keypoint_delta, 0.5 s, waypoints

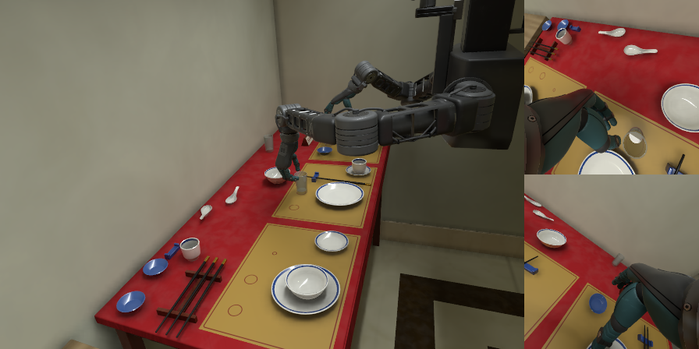R 291 497 1502, 0 100 0, -93 0 38, 96, tips 15 -12 123, 21 106 124, 4 106 125, -13 107 122. L 56 565 1156, 42 85 33, 66 -53 53, 19, tips 15 -30 124, 21 -64 125, 4 -64 126, -13 -64 121. Base. Camera 1435, -5 44 90, 99 11 0

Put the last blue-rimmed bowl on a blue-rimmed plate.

R500500500500500500500500500t500500500 L424513628470527478457516469t500501500i500498500m500499500r500498500 B500500500
